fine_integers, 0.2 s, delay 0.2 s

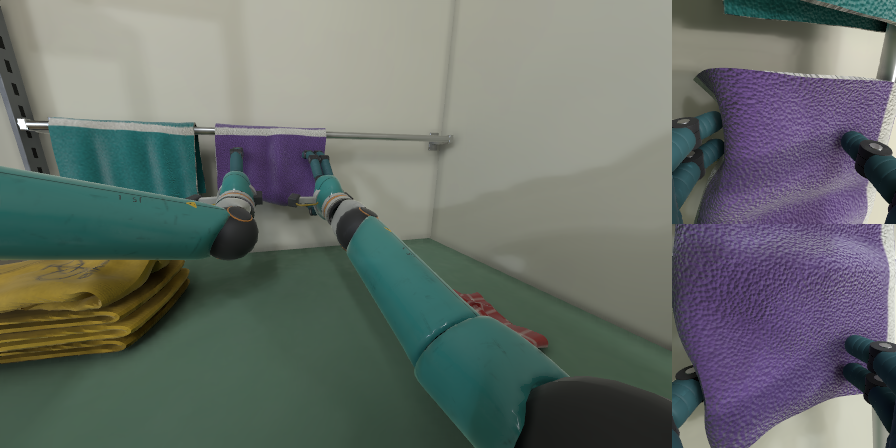R 743 -95 1059, 93 20 30, -30 -5 95, 89, tips 0 -52 145, 12 53 147, -12 54 147. L 747 53 1065, 96 4 29, -29 -1 96, 88, tips 0 53 146, 12 -53 147, -12 -53 147. Base. Head -14 14. Camera 199 -23 1086, 94 -24 -24, -24 -97 0
74350,-9481,105922,8914,11116,15044,8854,0,-5222,14545,1151,5325,14677,-1152,5360,14681,74673,5329,106546,9738,10199,13612,8839,0,5273,14568,1152,-5252,14672,-1152,-5301,14695,0,0,0,-2454,2438

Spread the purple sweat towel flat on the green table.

74549,-9419,105632,8926,11109,15045,6190,0,-4327,14542,1151,3422,14675,-1152,3463,14678,74876,5373,106259,9741,10197,13610,6163,0,4420,14566,1151,-3304,14669,-1152,-3504,14691,2,-1,0,-2451,2440
